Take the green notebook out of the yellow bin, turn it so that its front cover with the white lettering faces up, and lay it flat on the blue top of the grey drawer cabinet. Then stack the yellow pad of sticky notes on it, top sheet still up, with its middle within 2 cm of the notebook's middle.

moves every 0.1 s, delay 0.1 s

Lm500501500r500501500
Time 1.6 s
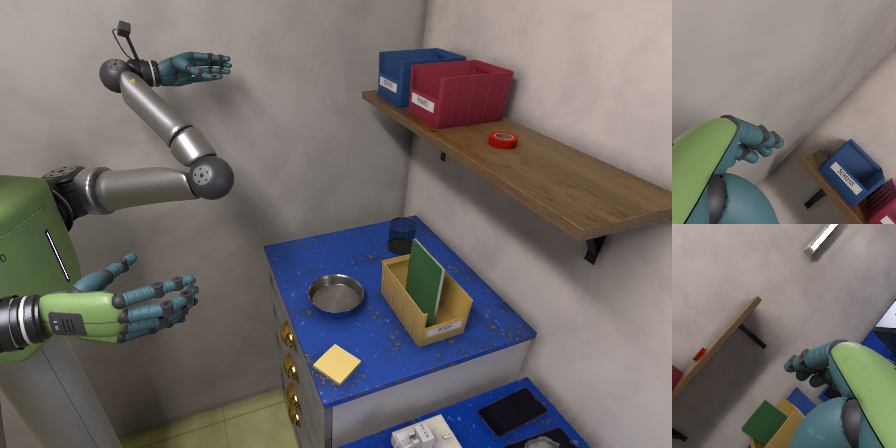C533 R439590361548511587588500452096t515488623i521606624m504606625r487607622l472604602e384665302 L428553510598513488486512402096t515512623i521394624m504394625r487393622l472396602e433597450

L502500501499498499500t500494501i500506501m500506500r500506500l500504502
L504501504498496498500t500489501i500511501m500512500r500511500l500509504
L509502508496491497500t500488501i500512501m500512500r500512500l500507504
L514503512493486495500t500487500i500512500m500512500r500512500l500504502e503537497
L521505514492482492500t500488500i500511500m500512500r500512500l501506503e502553498
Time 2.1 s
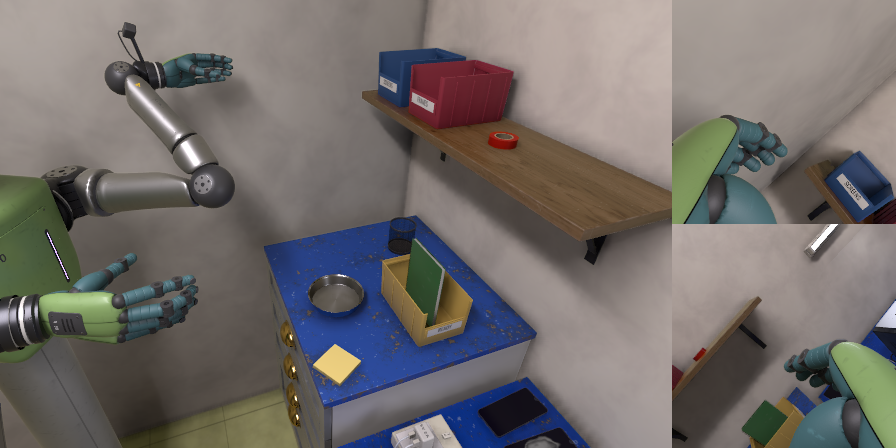C533 R439590361548511587587500452096t515488623i521606624m504606625r487607622l472604602e384665302 L432553513600508500499506400074t515498624i521409626m504408625r488408622l472404606e434606448

L528508514492480489500t500488500i500511500m500512500r500512500l501511503e497566498
L535511507495482486500t500488500i500511500m500512500r500512500l500515502e490578503
L540515500498485484500t500496500i500502500m500501500r500505500l500510501e482586512
L543520494502489483500t501483498i500508499m500504499r500505500l500507500e473585520
L543524487504494484500t500499500i500504500m500504500l500501500e465578526
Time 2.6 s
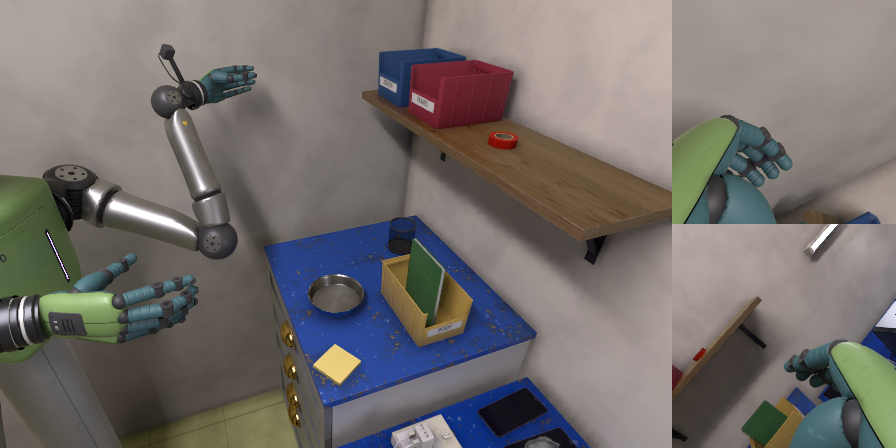C533 R439590361548511587587500452096t515488623i521606624m504606625r487607622l472604602e384665302 L451559517594483529529496404045t515481624i521422625m504420625r488422622l473420610e427647452

L541530483506499486500t500499500i500504500r500503500l500503500e460569532
L538534481507503488500t500495500i500504500m500501500e458558537
L535536481507505490500t501481496i500510498m500503499e457547541
L532538481508506492500t499502500i500499500m500501500e459537531
L529541481508507494500t499509501e461532515
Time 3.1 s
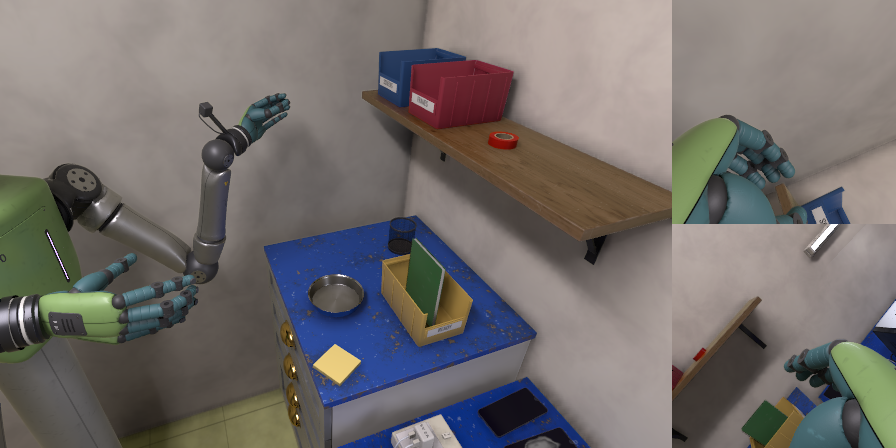C533 R439590361548511587588500452096t515488623i521606624m504606625r487607622l472604602e384665302 L471576507590461521525504403025t516469623i521431624m504426625r488425622l473423609e405677470

L525542480509508495500e462527511
L523542479510508496500e463523511
L522542480512508496500e466520507
L520541478515508496500
L518541475518508497500
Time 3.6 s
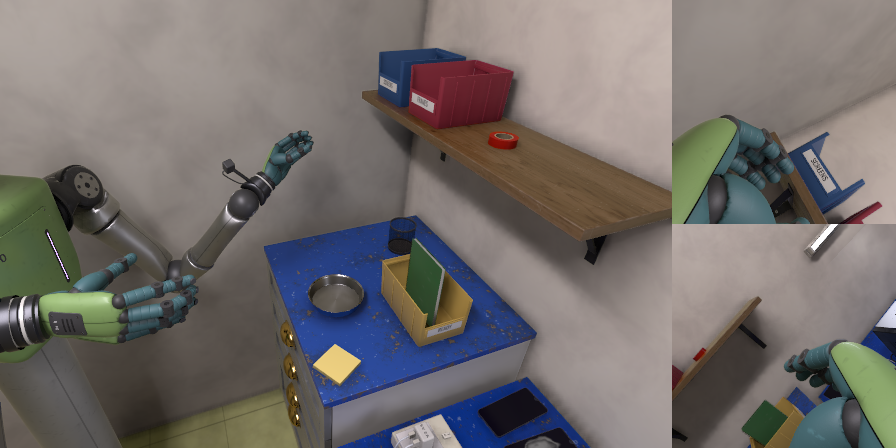C533 R439590361548511587588500452096t515488623i521606624m504606625r487607622l472604602e384665302 L484599494588452498511524404040t515480624i521426625m504426625r488425622l473423610e386688474

L517537472521508498500
L517533470524507498500e485496540
L518529467526506498500e494486550
L519524466527505498500e504479549
L521519465527505499500
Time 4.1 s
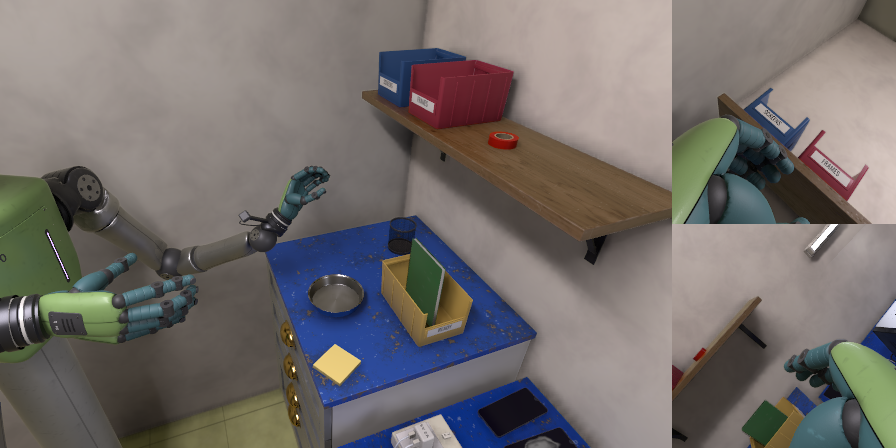C533 R439590361548511587588500452096t515488623i521606624m504606625r487607622l472604602e384665302 L494617476585458467502563423040t515480624i521426625m504426625r488425622l473423610e380685493

L524517465528504501500
L530515467528503503500
L535512470526501505500
L540510474524500508500
L544508478522499512500
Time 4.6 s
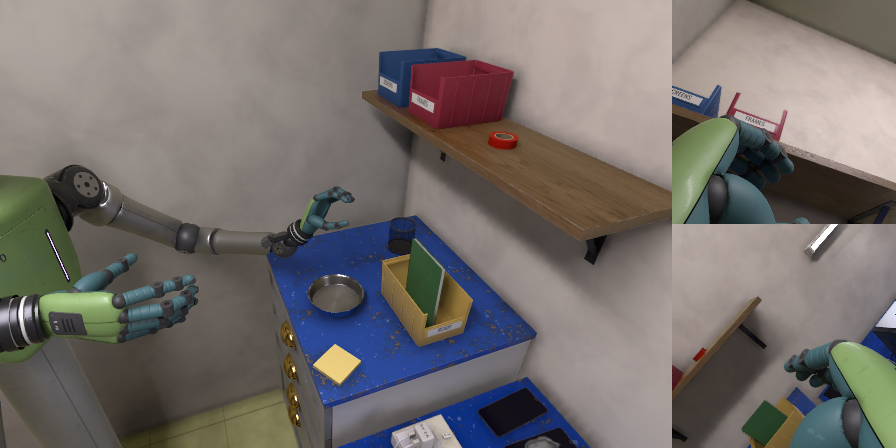C533 R439590361548511587587500452096t515488623i521606624m504606625r487607622l472604602e384665302 L511626459585486449493592462040t515480624i521426625m504426625r488425622l473423610e393672503

L547505485517498516500
L550503492513496519500
L549500498508495522500
L546498502504494524500
L540497503500493526500
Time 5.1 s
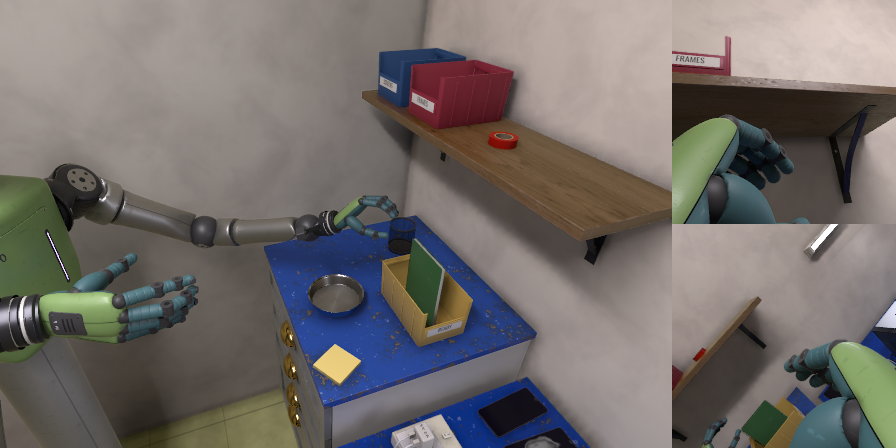C533 R439590361548511587587500452096t515488623i521606624m504606625r487607622l472604602e384665302 L537630456585527456461590480040t515480624i521426625m504426625r488425622l473423610e409664492

L534500503497493526500
L526504502494493527500e527483443
L519502501491493527500e523474471
L511501498490493527500e520473486
L505501495490493526500e517472495
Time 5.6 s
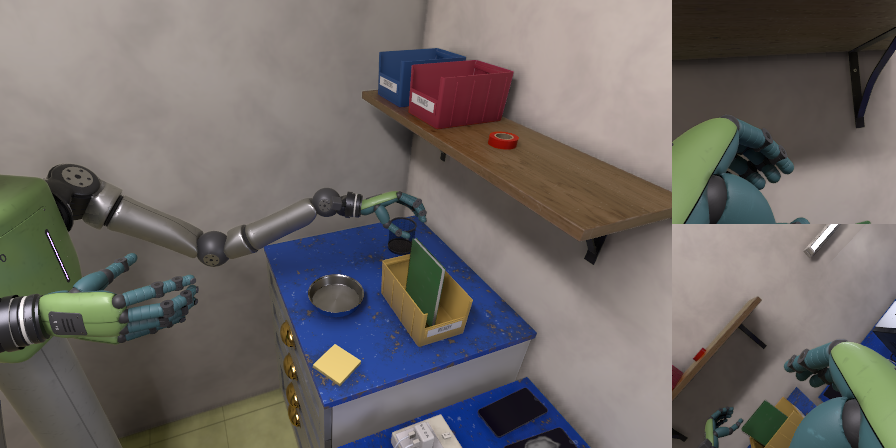C533 R439590361548511587587500452096t515488623i521606624m504606625r487607622l472604602e384665302 L549633457568561459426557464040t515480624i521426625m504426625r488425622l473423610e422656468

L502502493491494524500e515473495
L500503493492495521500e513475495
L498503492494497516500e509480498
L498501495496498511500e506486502
L499500498498499506500e504491502
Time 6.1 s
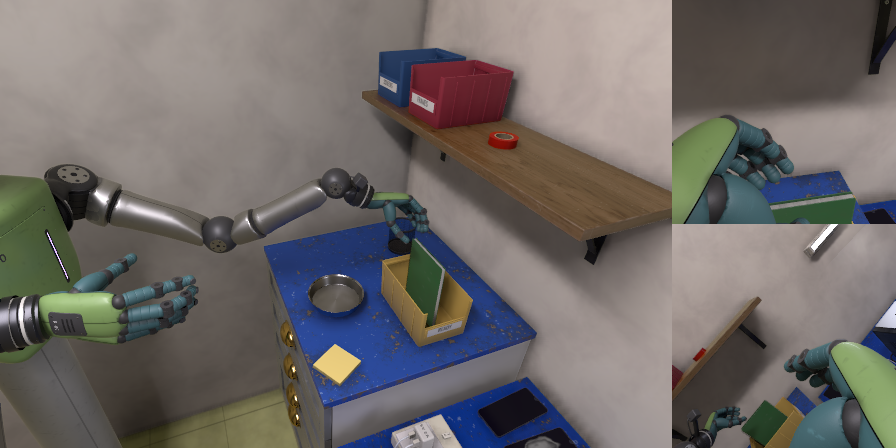C533 R439590361548511587588500452096t515488623i521606624m504606625r487607622l472604602e384665302 L548635454548575454416524452040t515480624i521426625m504426625r488425622l473423610e428644467

Le501496501
hold
hold
L503502501
L507505501
L512509501
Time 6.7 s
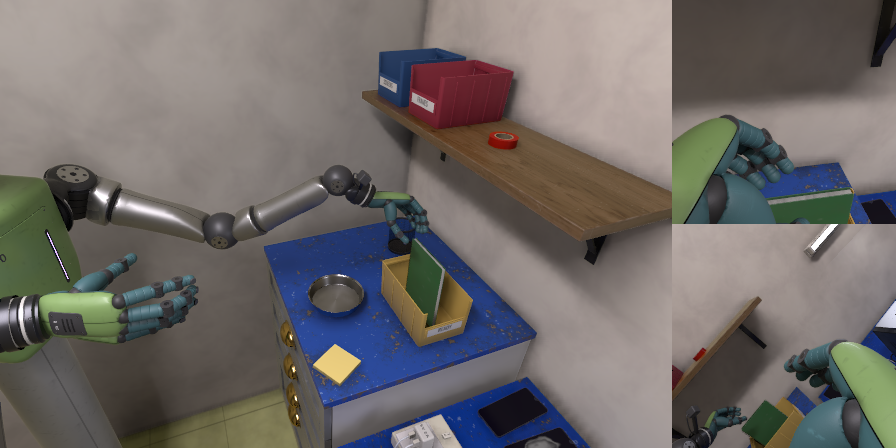C533 R439590361548511587588500452096t515488623i521606624m504606625r487607622l472604602e384665302 L549636454546576454415522451040t515480624i521426625m504426625r488425622l473423610e429642467

L515512501
L515515501500499500500
L513517501
L509518501
L504519501
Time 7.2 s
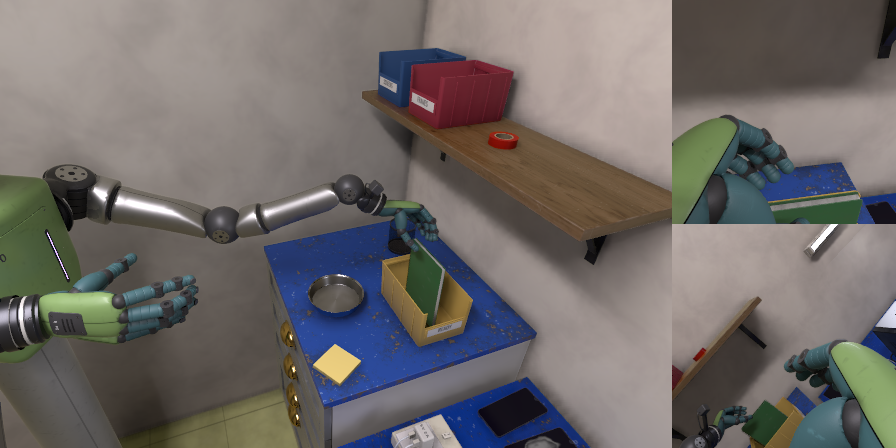C533 R439590361548511587587500452096t515488623i521606624m504606625r487607622l472604602e384665302 L556643454546576454416522451040t515480624i521426625m504426625r488425622l473423610e431637465

L501517501
L500515500
L500510500
L500507500
hold
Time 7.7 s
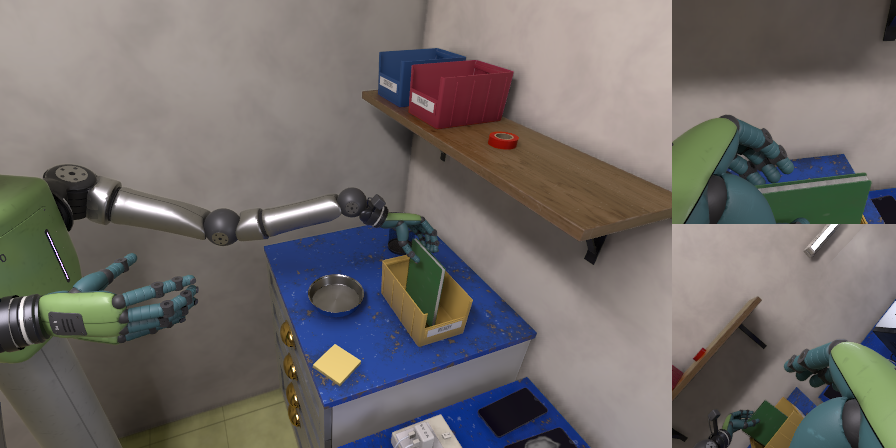C533 R439590361548511587588500452096t515488623i521606624m504606625r487607622l472604602e384665302 L556651455547576454416522451040t515480624i521426625m504426625r488425622l473423610e430639465

hold
hold
L498500499500502500500t500495500i500505500m500505500r500505500l500504500
L496500499501504499500
L492500498502507498500t500495500i500505500m500505500r500505500l500504500
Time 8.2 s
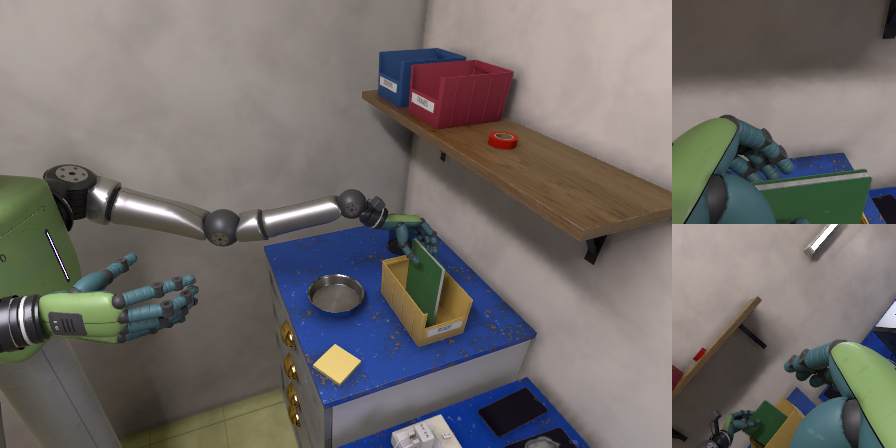C533 R439590361548511587588500452096t515488623i521606624m504606625r487607622l472604602e384665302 L556651454546576454415522452035t515478624i521429625m504429625r488428622l473425610e429641466

L488501496502510498500t500499500i500501500m499500500r500504500l500504500
L487501496503511498500t501492498i500505499m500502499
L488501496503510498500t500499500i500502500m500502500
L491501497502507498500t500496500i500503500m500501500
L494501498501505499500t501489497i500506498m500503499
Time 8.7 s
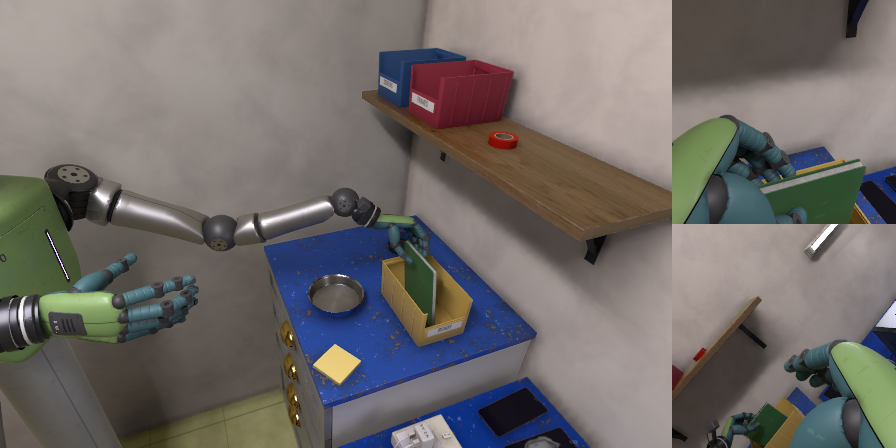C533 R439590361548511587588500452096t515488623i521606624m504606625r487607622l472604602e384665302 L550652452541577450409528469024t515472624i521434625m504432625r488433622l472430610e426647469

Lt500498500i500501500m500501500
Lt499504501i500497501
Lt499507502m500499501
hold
Lt500499500i500501500m500501500r500501500l500501500
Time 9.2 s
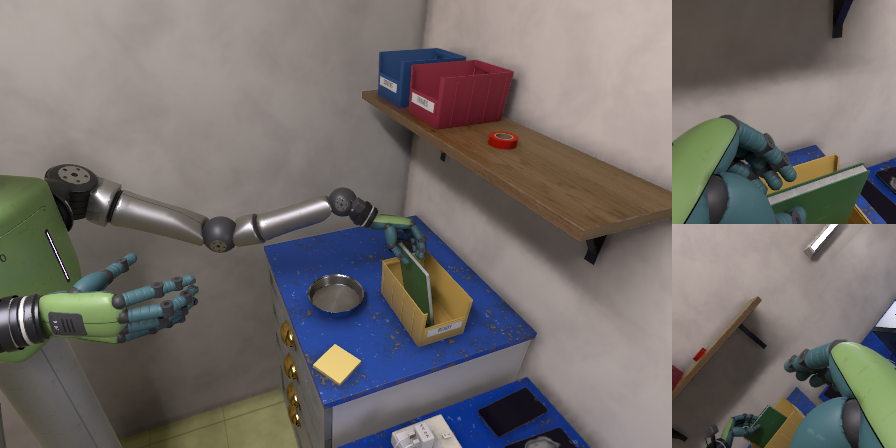C533 R439590361548511587588500452096t515488623i521606624m504606625r487607622l472604602e384665302 L549652452539577449408528472024t515472624i521433626m504433625r488433622l472430610e426648470

Lt500494500i500506500m500505500r500505500l500505500
Lr500505500
Lt500495500i500506500m500505500r500505500l500506500
Lt500495500i500506500m500505500r500505500l500506500
Li500506500m500505500r500505500l500506500
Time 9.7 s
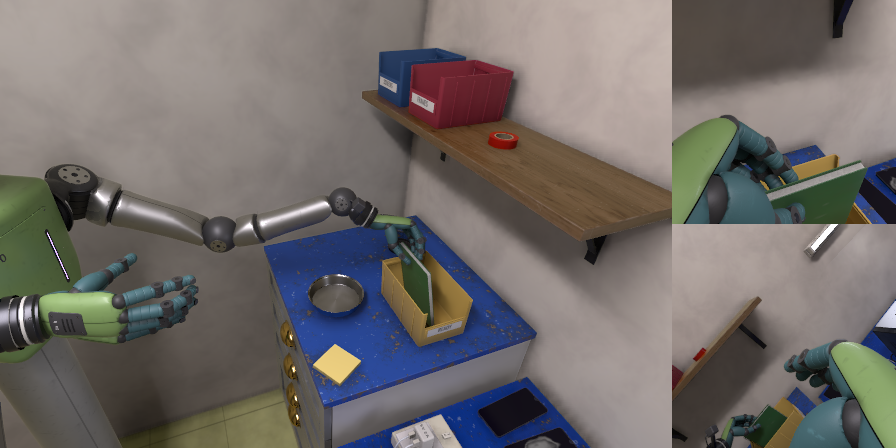C533 R439590361548511587588500452096t515488623i521606624m504606625r487607622l472604602e384665302 L549652452539577449408528472012t515467625i521440626m504439625r488439622l472437610e426648470

Lt500501500i500501500m500505500r500505500l500506500
Lm500505500r500505500l500506500
Li500500499m500505500r500505500l500506500
Lt501487497i500508498m500502499r500505500
Lt503471489i499515495m501504497
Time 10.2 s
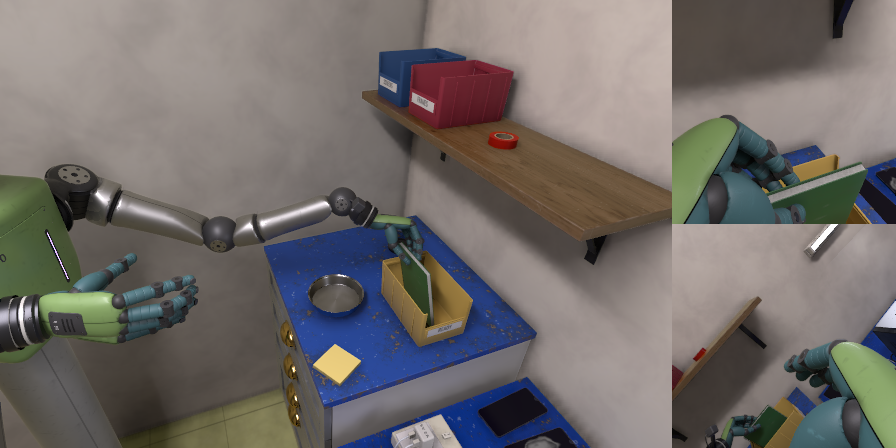C533 R439590361548511587588500452096t515488623i521606624m504606625r487607622l472604602e384665302 L549652452540577449408528472010t515469625i521442625m504445626r488447622l472446610e426648470

Lt505459480i499521491m501508495r501506497
Lt505460478i498522489m501510494r501508496
Lt505461479i500524489m500511494l500501500
Lr501506497
hold
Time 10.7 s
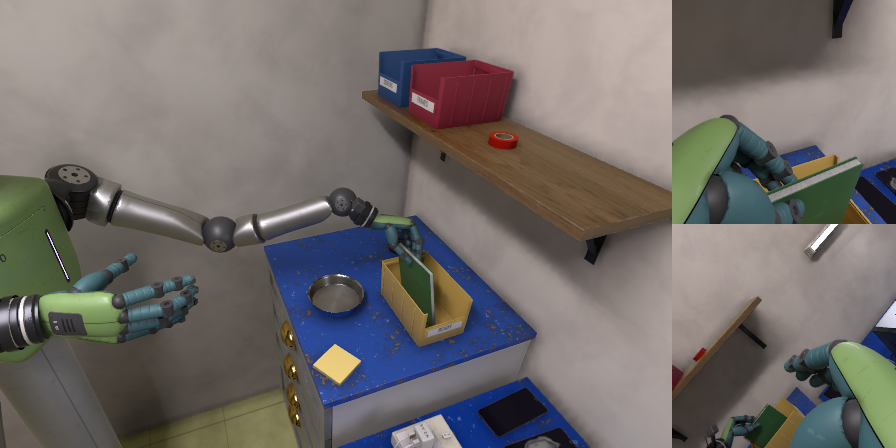C533 R439590361548511587588500452096t515488623i521606624m504606625r487607622l472604602e384665302 L549652452540577449408529472006t516465624i522443626m504445625r487448622l472448610e426648470

Lm501509495
hold
L500496500
L500492500
L499482500500500499500
L499473500500500498500t502461479i497525488m501509496r501505498
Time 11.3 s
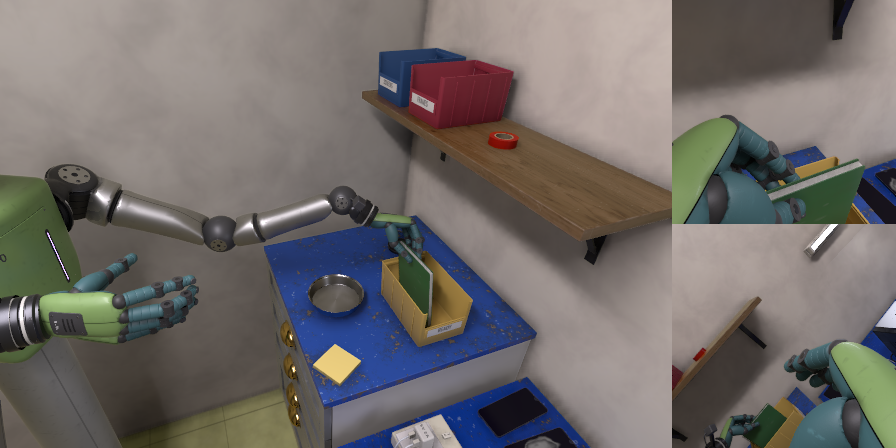C533 R439590361548511587588500452096t515488623i521606624m504606625r487607622l472604602e384665302 L549649452540576449409529472005t517465624i522443626m503446625r487448621l472448610e427647470

L499464500501500498500
L499459500501501498500
L499457499501501498500
L499457500501500498500
L499461500501500497500t501462480i499526487
